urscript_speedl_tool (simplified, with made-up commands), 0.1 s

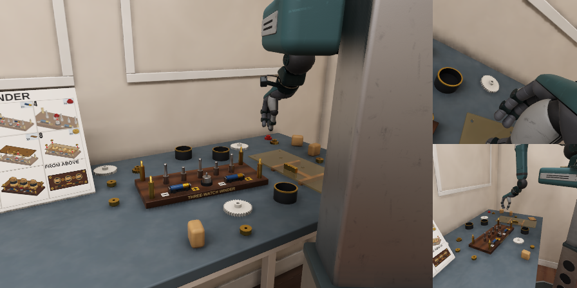R 165 238 945, -8 100 2, -15 -3 99, 25, tips 15 27 124, 24 66 126, 6 67 126. Base. Camera 385, 0 31 95, 100 -1 0

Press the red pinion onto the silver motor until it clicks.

speedl(in_tool([-0.005, -0.004, 0.091, 0.00, 0.00, 0.00]), a=5)
rq_move(189)
set_thumb([0.000, 0.000, 0.000])
set_index([0.000, 0.000, 0.000])
set_middle([0.000, 0.000, 0.000])
set_base([0.000, 0.000, 0.00])
